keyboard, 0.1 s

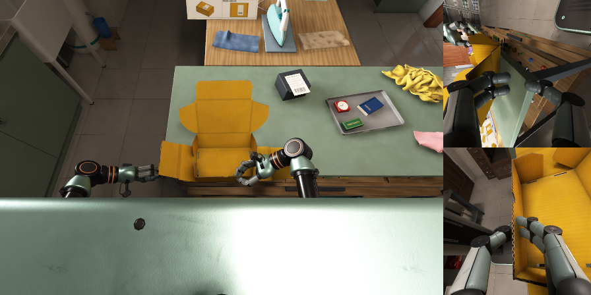R 65 719 198, -75 64 -18, -2 25 97, 0, tips 0 -7 145, 12 5 145, -12 10 145. L -244 750 214, 83 54 14, -53 84 -9, 20, tips 0 20 130, 12 -17 130, -12 -18 131. Base. Head 0 66. Camera 1628, 0 91 41, 100 0 0

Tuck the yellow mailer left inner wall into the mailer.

L> w13
